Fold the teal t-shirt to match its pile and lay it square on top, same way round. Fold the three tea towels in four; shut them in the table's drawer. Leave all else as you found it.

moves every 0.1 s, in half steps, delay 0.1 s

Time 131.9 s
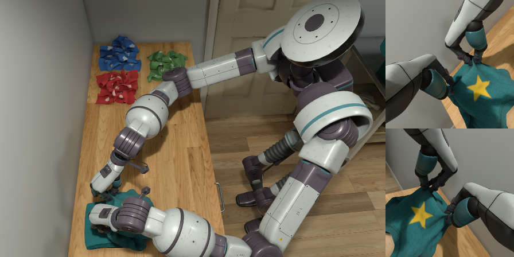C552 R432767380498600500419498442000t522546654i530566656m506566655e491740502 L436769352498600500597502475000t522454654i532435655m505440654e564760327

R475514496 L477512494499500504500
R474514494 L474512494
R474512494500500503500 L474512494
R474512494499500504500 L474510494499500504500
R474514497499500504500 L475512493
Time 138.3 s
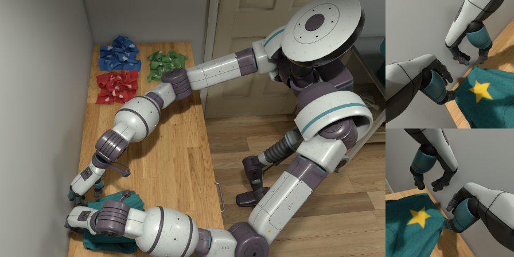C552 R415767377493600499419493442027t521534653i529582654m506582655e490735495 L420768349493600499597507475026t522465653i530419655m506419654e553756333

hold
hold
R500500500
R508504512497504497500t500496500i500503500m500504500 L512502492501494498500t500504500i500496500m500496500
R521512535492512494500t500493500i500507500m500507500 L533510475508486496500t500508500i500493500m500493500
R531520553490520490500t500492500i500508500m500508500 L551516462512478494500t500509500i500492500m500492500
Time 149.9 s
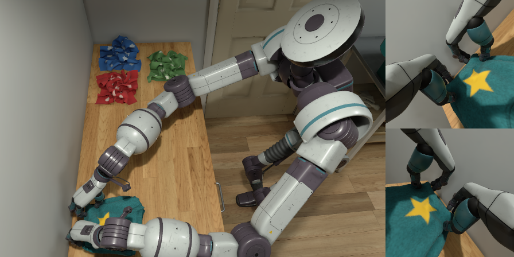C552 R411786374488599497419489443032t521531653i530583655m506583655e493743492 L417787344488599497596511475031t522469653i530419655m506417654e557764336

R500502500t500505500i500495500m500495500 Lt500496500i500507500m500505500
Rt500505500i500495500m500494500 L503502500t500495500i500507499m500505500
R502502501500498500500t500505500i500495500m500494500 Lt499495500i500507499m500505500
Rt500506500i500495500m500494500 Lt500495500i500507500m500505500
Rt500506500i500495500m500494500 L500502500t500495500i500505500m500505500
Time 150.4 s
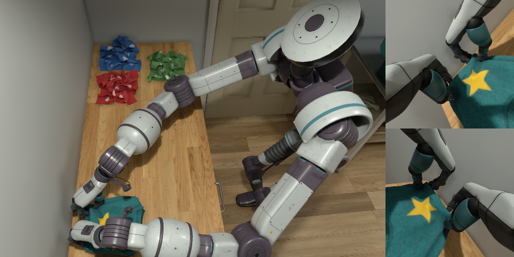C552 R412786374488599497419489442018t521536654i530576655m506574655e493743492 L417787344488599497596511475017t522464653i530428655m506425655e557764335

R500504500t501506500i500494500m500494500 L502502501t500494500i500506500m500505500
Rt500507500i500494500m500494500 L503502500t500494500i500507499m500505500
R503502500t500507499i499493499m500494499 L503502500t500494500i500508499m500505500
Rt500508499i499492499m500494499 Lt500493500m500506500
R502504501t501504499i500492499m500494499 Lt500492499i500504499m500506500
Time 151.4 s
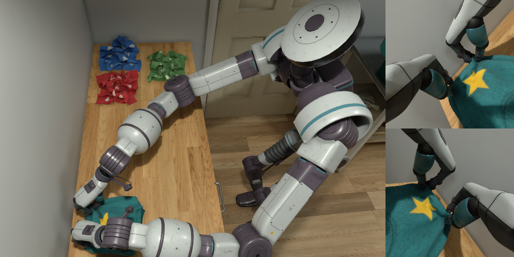C552 R412786374488599497419489442000t521545654i531567656m505564655e493744493 L418787344488599497596511475000t521455654i530436655m506437654e558764335

Ri495476488
Lt504462483
hold
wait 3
R502496501 L503496500
R504488501 L504488501
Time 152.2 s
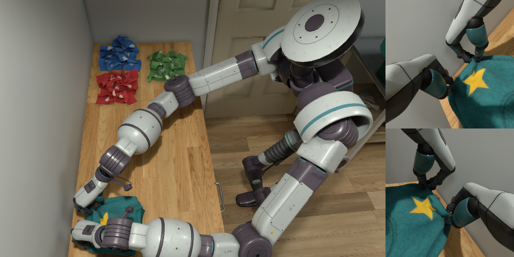C552 R412786374488599497419489442000t523546654i531567655m509564656e493744493 L418787345488599497596511475000t522454654i532436656m505440653e558765335

R504482501 L504482501
R506480499 L504480501501502498500
R504480501 L504480501
R504482501 L506482499
R504482501 L504482501
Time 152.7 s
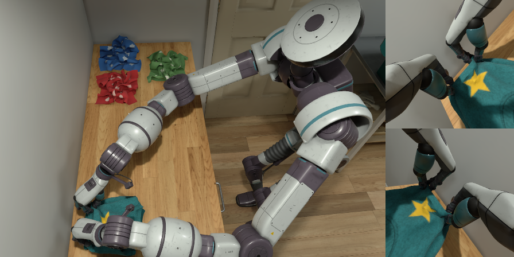C552 R414782374488599497419489442000t523546654i531566655m509564656e493743494 L419783345488599498596511474000t522454654i532436656m505440653e558763334

R507480501 L506480499
R515474504 L513472503
R523468506 L525466504
R529462508e492488519 L532464508
R531462507e493486518 L533464506
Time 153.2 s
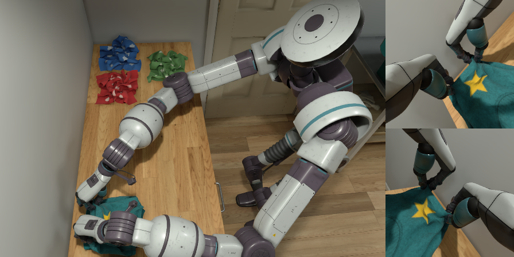C552 R417775375488599497419488442000t523546654i531566655m509564656e492742496 L423777346488599498596511474000t522454654i532436656m505440653e559762332

R531464507e495488516 L531464507
R532466505 L529464505
R531464507 L531466507
R531462507 L531464507
R531462507 L531462507
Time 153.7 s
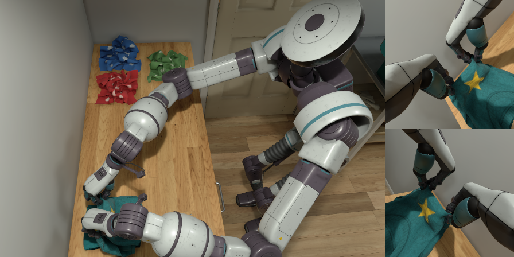C552 R425766376488599497419488442000t523546654i531566655m509564656e491739500 L431767347488599498596511474000t522454654i532436656m505440653e564761328

R531464507 L531462507
R529464505 L532464505
R529462505 L531464507
R531462507 L531464507
R531464507e492482509 L531464507
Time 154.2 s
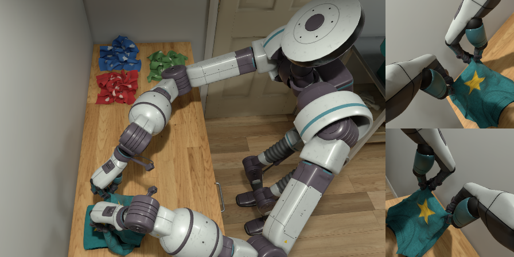C552 R433756378488599497419488442000t523546654i531566655m509564656e490737503 L438758349488599498596511474000t522454654i532436656m505440653e567760324

R531464507 L531464507
R528466507 L529466505
R517476504 L517478504
hold
L500500500
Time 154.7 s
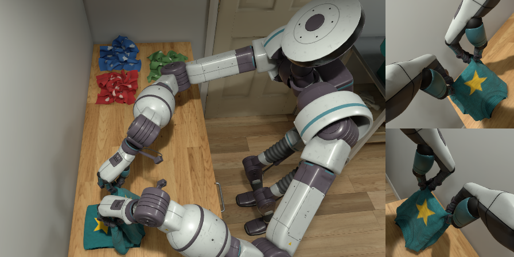C552 R439749380488599497419488442000t523546654i531566655m509564656e488734505 L445750350488599498596511474000t522454654i532436656m505440653e570758321

hold
hold
hold
hold
L500498500
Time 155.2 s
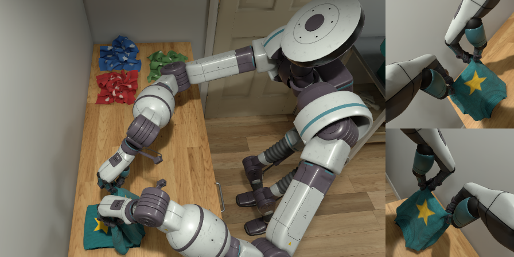C552 R439749379488599497419489442000t523546654i531566655m509564656e488734504 L445750350488599498596511474000t522454654i532436656m505440653e570758321

hold
hold
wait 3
R509478502 L509478502
R516456505 L516456505
R522440508 L522440508
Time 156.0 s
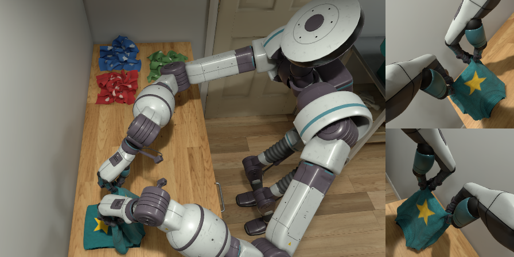C552 R440746380488599497419489442000t523546654i531566655m509564656e488734504 L446748350488599498596511474000t522454654i532436656m505440653e569757321

R524444509 L524444509
R519444508 L522444508500498500500
R514448511e492470504 L515450510
R499468530e492478522 L497470529500500500500
R479488552 L479486552
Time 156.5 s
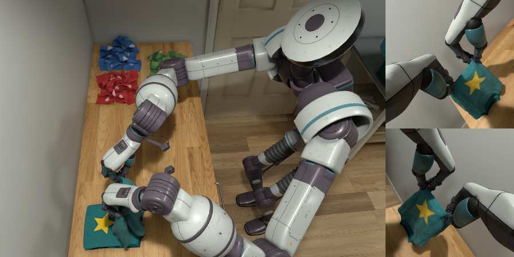C552 R445733382488599497419488442000t523546654i531566655m509564656e487728505 L451734353488599498596511475000t522454654i532436656m505440653e567752319

R463500568500502500500 L466500568
R461502571 L462500570
R463500568 L463502568
R467500566 L467500563
R469498565e503496557 L467498563
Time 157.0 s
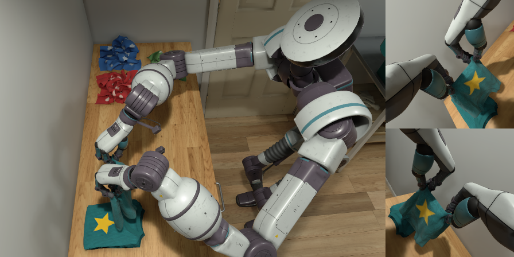C552 R436732399488599497419488443000t523546654i531566655m509564656e486728517 L442733369488599498596511475000t522454654i532436656m505440653e557751327

R466500565 L466500565
R465500566 L465500566
R463502568501500498500 L465502566
R466500568 L466500565
R466500565 L466500565
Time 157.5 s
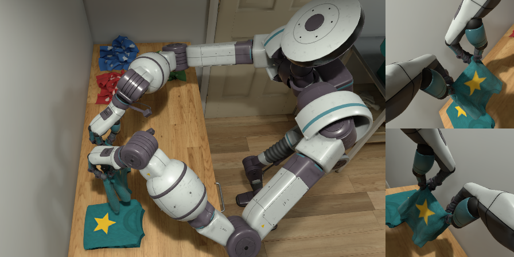C552 R428732415488599498419489443000t523546654i531566655m509564656e488728531 L433733386488599498596511475000t522454654i532436656m505440653e546751336

R462506560 L461506558
R455514553e508500538 L455514553
R451518551 L451516548
R450518550 L453518549
R451518551 L453518549
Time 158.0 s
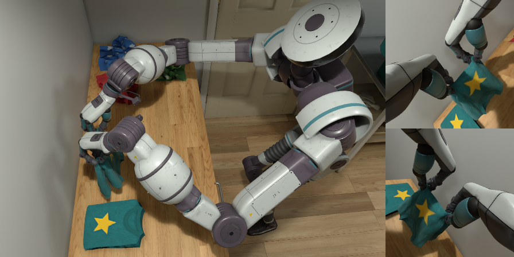C552 R417735430488599498419489442000t523546654i531566655m509564656e490728541 L422736400489599497596510475000t522454654i532436656m505440653e536749347

R451516551 L453516549
R454516550 L453516549e471488539
R453516552 L453516549
R453516549 L453516549
R457518547 L455518546
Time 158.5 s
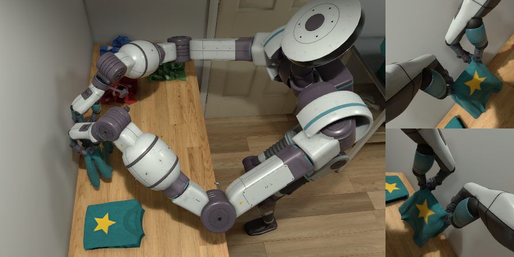C552 R405739442488599498419489442000t523546654i531566655m509564656e492729547 L410740413489599497596510475000t522454654i532436656m505440652e528747358

R474520533 L473520530
R494522513 L494522511
R506522499 L506520499
R510520498e504506511 L510520498
R516518503 L517520501501500498500
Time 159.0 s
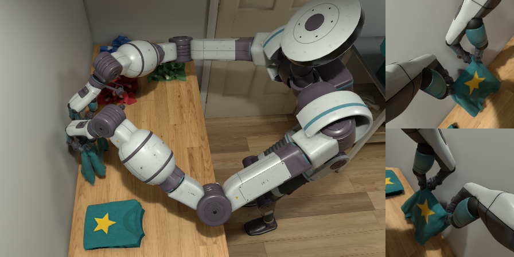C552 R400744448488599498419489443000t523546654i531566655m509564656e493732550 L406745419488599497596511475000t522454654i532436656m505440652e525747364

R525516507500500497500 L525518504501500496500
R529514508501500496500 L529514508
R532514508501500496500 L531516507501500496500
R532516505501500496500 L532516505501500496500
R531516507501500496500 L530514504501500496500
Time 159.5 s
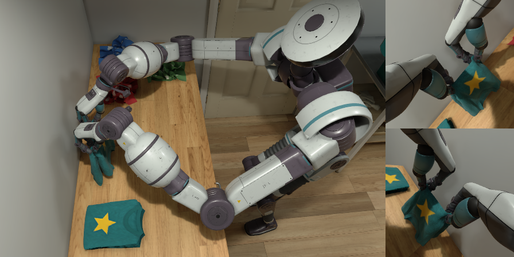C552 R407748449490599498419491443000t523546654i531566655m509564656e495734554 L413750420491600498596509475000t522454654i532436656m505440652e528752362

R531514507501500496500 L531516507501500496500
R531514507501500496500 L531516507501500496500
R531516507501500496500 L531514507501500496500
R531516507501500496500 L531516507499500494500
R528520507501500496500 L527522504
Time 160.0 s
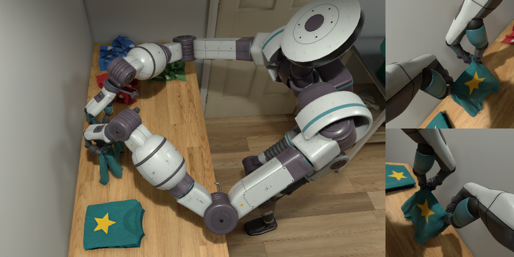C552 R415753451493600499418494443000t523545654i531566655m509564656e498737558 L421753422494600499597506475000t522454654i532436656m505440652e532757360

R526524506501498496500 L526524506501502496500
R525528504501500496500 L525528504e517514488
R525526504501500496500 L525526504501500496500
R525524504 L525524504
R526526506 L526526506
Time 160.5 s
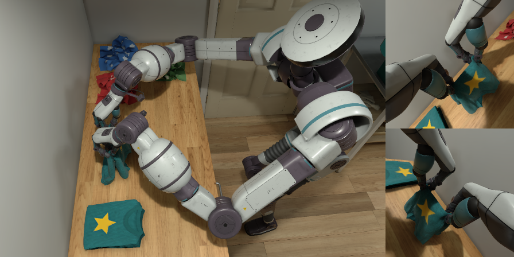C552 R422759452496600500418497442000t523545654i531566655m509564656e501740562 L428760423497600499597503475000t522454654i532436656m505440652e536761358

R526526506500500497500 L526528506500500497500
R525526507e512506517 L525528504
R526526506501500496500 L525526504501500496500
R526526506 L526526506
R525528504 L526526506
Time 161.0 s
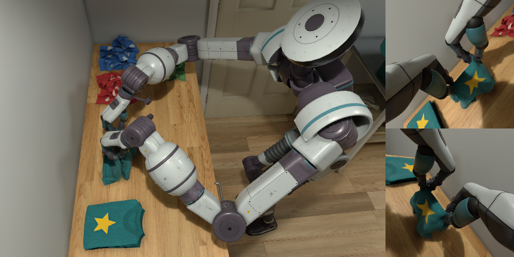C552 R428764453498600500418498443000t523545654i531566655m509564656e504742566 L434766424498600500597502475000t522454654i532436655m505440652e541766357

R523526506500500497500 L525526504500502497500
R515516504 L516516503
R506506502 L504504501
hold
hold
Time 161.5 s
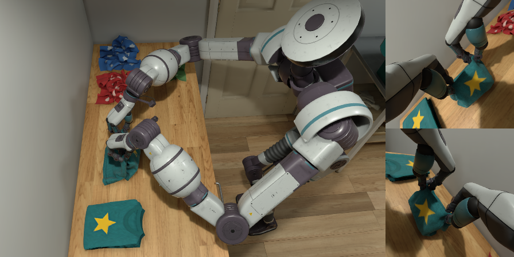C552 R433769454500600500418500443000t523545654i531566655m509564656e506745568 L438770425500600500597500475000t522454654i532436655m505440652e544769356

L500500500
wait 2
R510506503 L510506503
R520512503 L520514503
R526516506 L527518504
R526514506 L527516504
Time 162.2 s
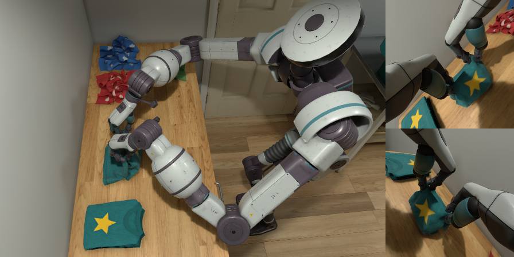C552 R435771455500600500418500442000t523545654i531566655m509564656e507745569 L441772426500600500597500474000t522454654i532436655m505440652e545770356

R526516506501498498500 L526516506
R525516507 L525518504
R526516506 L525518504
R526516506 L525516504
R526516506 L526516506
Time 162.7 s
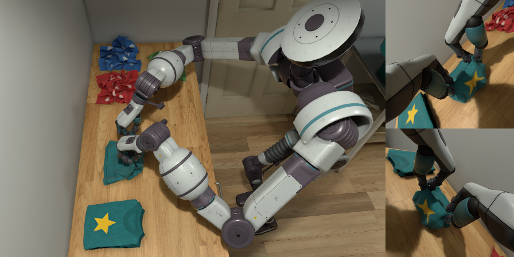C552 R442775456500600500419500442000t523545654i531566655m509564656e511747573 L447776427500600500597500475000t522454654i532436655m505440652e550774354

R526516506 L526516506
R526516506 L526516506
R526516506e510500516 L525516504
R522518505 L523520503
R517520504 L519520502
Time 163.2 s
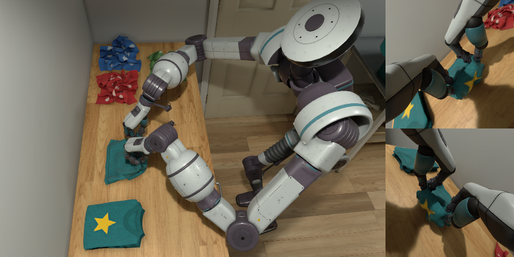C552 R449779458500600500419500442000t523545654i531566655m509564656e514749576 L454781428500600500597500475000t522454654i532436655m505440652e555778353

R516522503 L517522504
R516522505 L516522505
R517524504 L516524505
R517522504 L516522503
R517522504 L517522501
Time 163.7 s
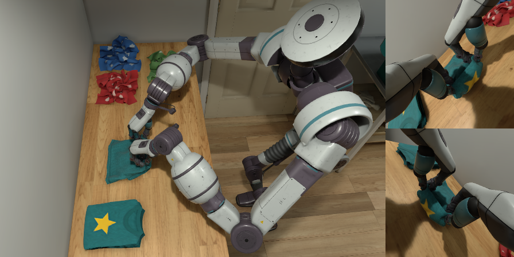C552 R452784459500600500419500442000t523545654i531566655m509564656e517751579 L458785429500600500597500475000t522454654i532436655m505440652e559781352

R517522504 L517522501
R517522504 L517522504
R516520503 L515522504
R509514502 L510514503
hold
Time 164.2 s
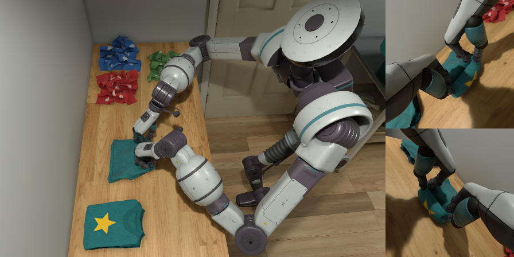C552 R457790459500600500419500442000t523545654i531566655m509564656e520753581 L462792430500600500597500475000t522454654i532436655m505440652e564784352

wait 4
L498500499
hold
hold
R502500501
hold
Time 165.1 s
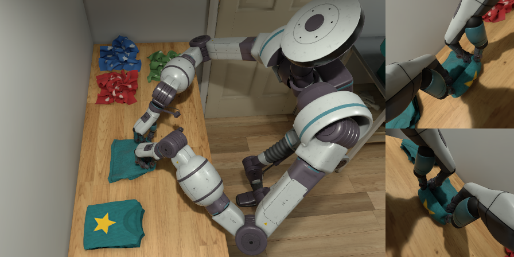C552 R457790459500600500419500442000t523545654i531566655m509564656e520754581 L462792430500600500597500475000t522454654i532436655m505440652e565784352

Rt503537484i497476489m498487493 Lt504463483m501507496
R502500501t502526490i498485493m498494495 L503502500t502474489i497516493m501500499
R504502501t500504497i498505499m498510499 L504502501t500497497i498496499m501486502
R506502502t499488500i498518501m499520500 L507502501500498500500t500513499i499483500m501483501
R506502502t499484500i499517500m499519500 L507502501t501517500i500481499m500478502
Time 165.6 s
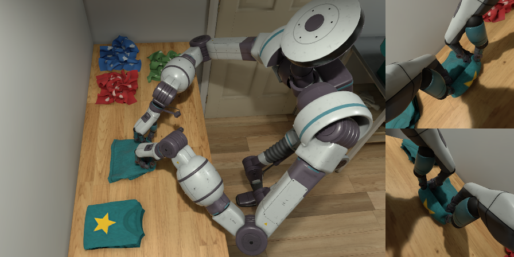C552 R458791460500600500419500442001t522547653i531569655m506566654e521754581 L463792430500600500597500475000t521453653i530434656m506436653e565785352

R506502502t499483501i499514499m500514500 L509502502t501517501i500481499m500485501
R507502501t500493500i500504499m500504500 L507502503t500507500i500493499m500492500
R507502501t500499500 L506502502t500501500i500499500m500499500
R507502501i500498500 L506502502i500502500
R507502501 L507502501i500502500
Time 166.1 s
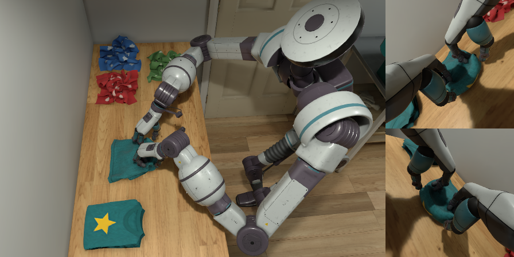C552 R459791460500600500419500442035t521530653i529586655m506585655e521754582 L465792431500600500597500475035t522470653i530414654m506415654e566785352

R507502501i500499500 L507502501t500499500
R506502502 L506502502
R506502502 L506500502e502496494
hold
hold
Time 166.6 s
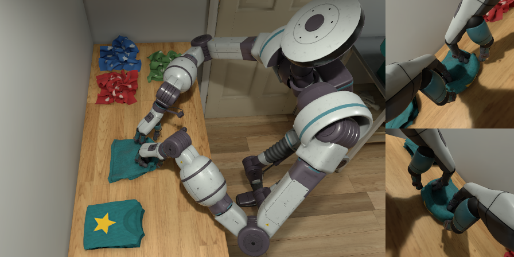C552 R461791460500600500419500442033t521531653i530584655m506585655e522754583 L466793431500600500597500475032t522469653i530416654m506416654e567786351

hold
hold
R501484498t500499500i500502500m500502500 L502484501t500502500i500498500m500498500
R503468500t500498500 L504468501
R504458501 L504458501
R504460501 L504460501
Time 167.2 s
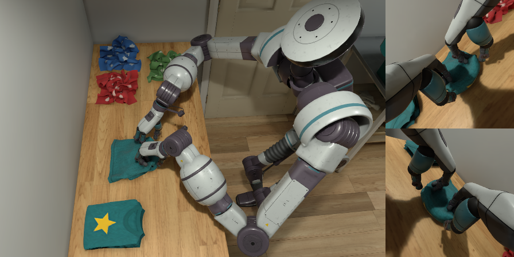C552 R461788460500600500419500442035t521531653i530586655m506586655e522753583 L467790431500600500597500475035t522470653i530415654m506414654e566784351

R504458501e487480503 L504458501
R500460500500498500500e489478504 L501460498501502498500
R485474506500488500500 L489474488501512498500
R467488509500476500500 L474486479500522500500
R456500513498470499500 L465498470500528500500
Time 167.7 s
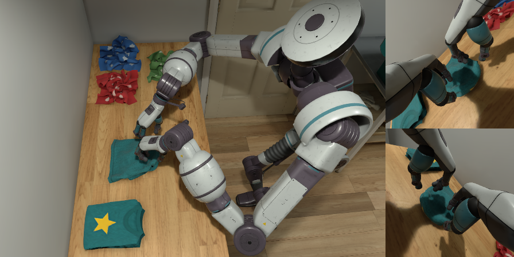C552 R462779461500600500419500441036t521529653i530586655m506586655e519748584 L468781431500600500597500474036t521470653i530414654m506414654e562781350

R453500514498470499500 L463498470500530500500
R453498514498470499500 L464496468502530501500
R456498513499468502500 L465494470502530501500
R456498513499468502500 L467496471501530498500
R456498513500470500500 L465496470501530498500
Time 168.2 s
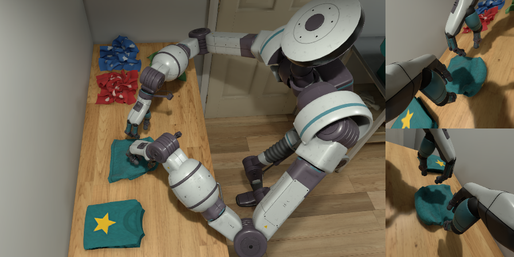C552 R451779464500600500438500422036t521529653i530586655m506587655e518744585 L459779424500600500587500451036t521470653i530414654m506414654e560775344

R454498512498470499500 L464496471500530500500
R456500513498468499500 L465498470500530500500
R456498513500468500500 L464496471500530500500
R456498513500468500500 L464496471502530501500
R457498512500470500500 L464496471502528501500
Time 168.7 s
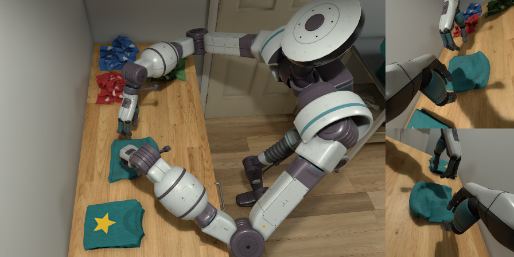C552 R439778467500600499464500407036t521529653i530586655m506587655e514743581 L449779416501600500569500427036t521470653i530414654m506414654e554768342

R454498512500470500500 L465498470500528500500
R454498512500468500500e471488466 L465496470500530500500
R459498513500470500500 L469496472500528500500
R472498509502482501500 L480498484500518500500
hold
